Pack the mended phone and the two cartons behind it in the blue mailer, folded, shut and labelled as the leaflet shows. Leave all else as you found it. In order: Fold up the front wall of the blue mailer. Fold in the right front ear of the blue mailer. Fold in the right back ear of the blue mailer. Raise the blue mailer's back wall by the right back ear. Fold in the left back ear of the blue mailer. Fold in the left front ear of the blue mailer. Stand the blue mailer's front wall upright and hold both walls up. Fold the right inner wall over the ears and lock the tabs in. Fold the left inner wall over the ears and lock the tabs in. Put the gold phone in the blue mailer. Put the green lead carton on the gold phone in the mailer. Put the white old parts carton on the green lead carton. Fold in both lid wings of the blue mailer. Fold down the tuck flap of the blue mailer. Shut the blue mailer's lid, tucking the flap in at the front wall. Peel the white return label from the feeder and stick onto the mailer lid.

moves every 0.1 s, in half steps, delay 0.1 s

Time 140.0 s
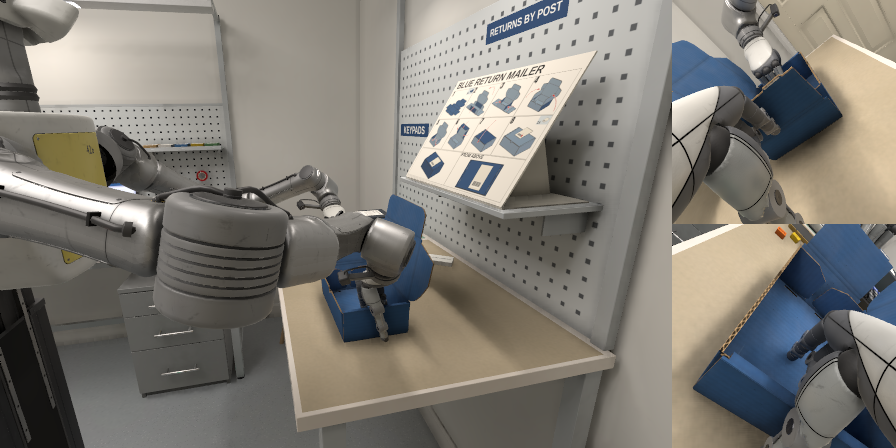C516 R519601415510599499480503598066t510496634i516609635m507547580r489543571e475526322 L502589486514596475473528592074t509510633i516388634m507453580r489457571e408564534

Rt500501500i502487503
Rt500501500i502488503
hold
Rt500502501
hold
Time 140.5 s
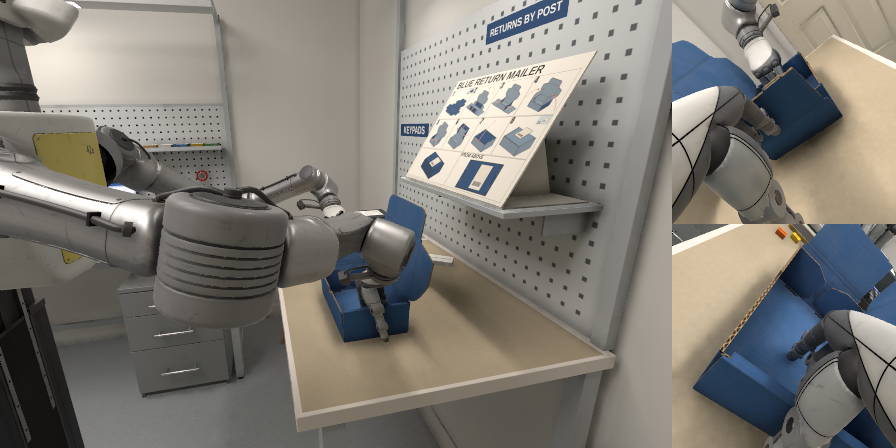C516 R519601415510599499480503598067t509494634i516609635m507547580r489543571e475526322 L502589486514596475473528592074t509510633i516388634m507453580r489457571e408564534

Rt500501500 Li500494498
Rt500500499
hold
Rt500501500
Rt500503501 Li500498499
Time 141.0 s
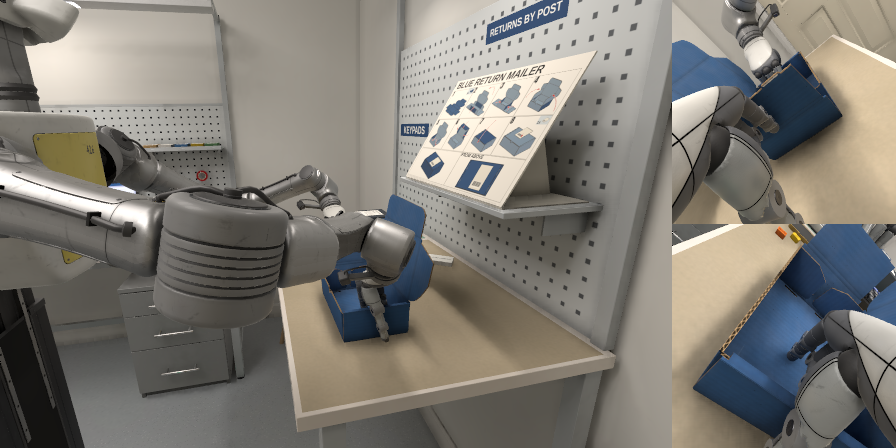C516 R519601415510599499480503598067t509494633i516609635m507547580r489543571e475525322 L502589486514596475473528592076t509510633i516385633m507453580r489457571e408564534

hold
Li500499500
Li500499500
Li500501500
Li500501500
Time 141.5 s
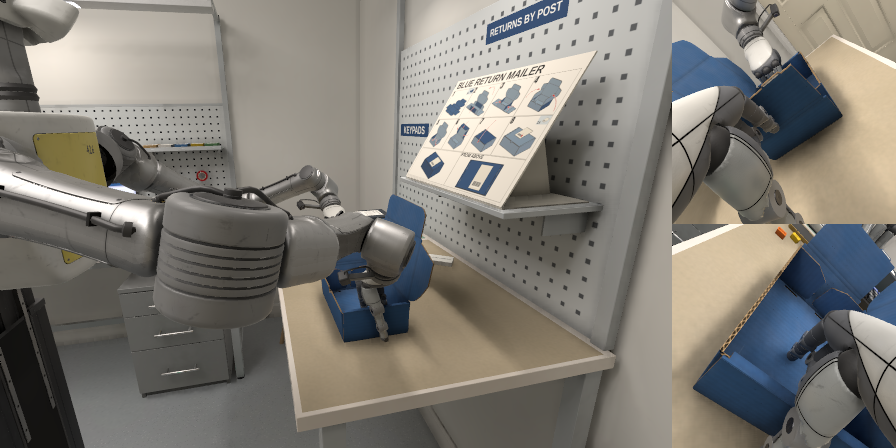C516 R519601415510599499480503598066t510496634i516609635m507547580r489543571e475526322 L502589486514596475473528592075t509510633i516386634m507453580r489457571e408564534

Ri503489502
Li500500501
Li500501501
Ri502487503 Li500500499
R497532496i502486503 L502500498498502498500t501495501i500506502
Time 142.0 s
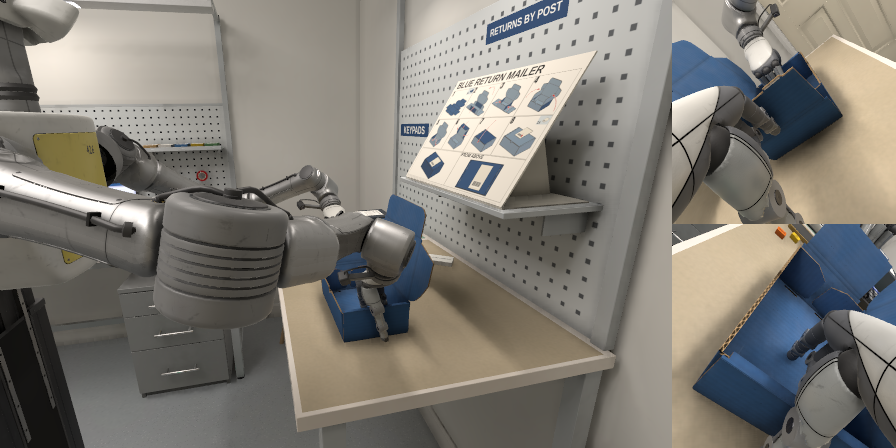C516 R519601415510599499480503598066t510496634i516609635m507547580r489543571e474526322 L502589486514596475473528592073t509510633i516390634m507453580r489457571e408564534

R498528498 L505496493495508495500t501492501i500508501
R498524500i502487503 L506496489490512492500t502490501i500511501
L506498489488508492500t502490500
Rt500501500 L502502491487504496500t502490500i500503498
Ri502489502 L503502493485502497500t502491500i500503499
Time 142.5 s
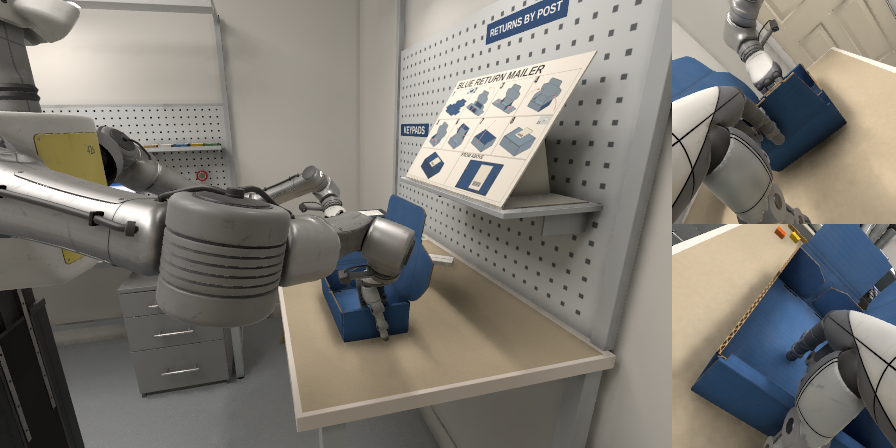C516 R519601415510599498480504598066t510495634i517608635m507547580r489543571e475525322 L504588483517592465480538590049t511494634i516404636m507453580r489457571e409566532

L503502493485500497500t502491500i500506499
Rt500502501 L503502493485500497500t502490500i500508500
L502502491485502497500t502491500i500509500
Rt500502501 L504502487487502496500t501498500i500505500
Rt500501500i501490502 L504500487487500496500t500499500i500505500
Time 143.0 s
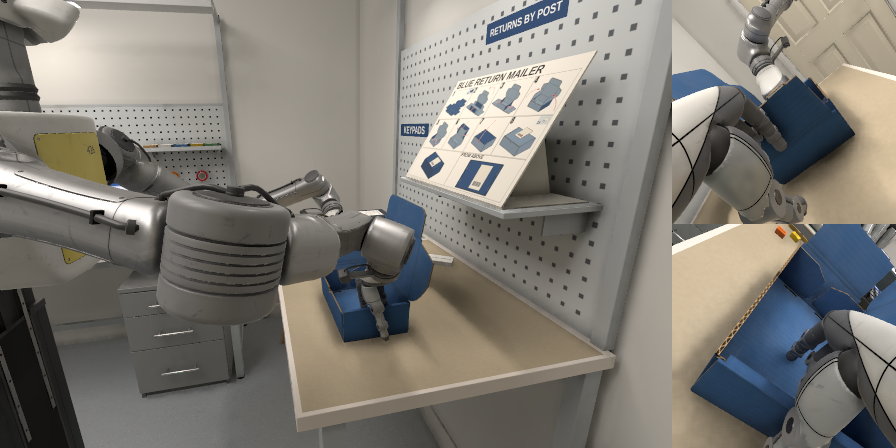C516 R519601415510599498480504598068t509494634i517609635m507547580r489543571e475525323 L504588480520587454482549585032t513482634i517416636m507453580r489457571e408570530

Rt500501500 L503498485487500496500
L503498485487502496500t500498500
Rt500502501 L505498485487502496500t500501500i500501500
L505498485487502496500t500496499i500505499m500500499r500500499
Rt500502500 L504498481487500496500t500498500i499499500m500501500r500500501
